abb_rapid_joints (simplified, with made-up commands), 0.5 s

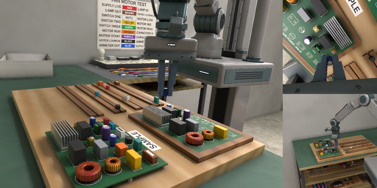R joints -31 46 13 88 -14 48 -17, 504 366 91, 0 -1 -100, 92 -40 1, 10. Torso joints 538. Camera 784 785 216, -45 -86 -26, -89 45 6
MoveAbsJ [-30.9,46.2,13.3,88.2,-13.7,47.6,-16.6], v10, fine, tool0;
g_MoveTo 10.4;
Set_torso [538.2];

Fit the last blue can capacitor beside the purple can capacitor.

MoveAbsJ [-33.5,51.0,20.4,82.1,-20.9,50.9,-36.8], v150, fine, tool0;
g_MoveTo 0.0;
